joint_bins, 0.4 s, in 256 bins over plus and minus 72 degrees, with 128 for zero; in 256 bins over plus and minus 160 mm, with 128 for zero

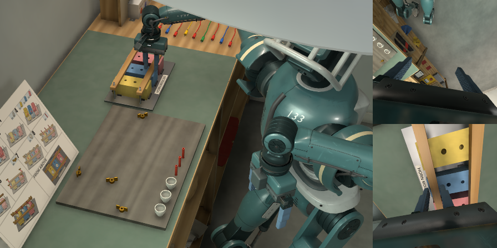R joints 82 110 -92 90 -87 81 -72, 231 -652 86, 0 0 -100, 77 -63 0, 27. L joints -10 129 39 116 -45 92 -136, 323 263 345, 0 0 -100, 0 100 0, 110. Torso joints 403. Base. Camera 879 947 1336, -34 -67 -66, -91 42 4

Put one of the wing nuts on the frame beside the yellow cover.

131 124 135 145 126 138 149 111 128 128 128 128 128 128 128 255 128 128 128 128
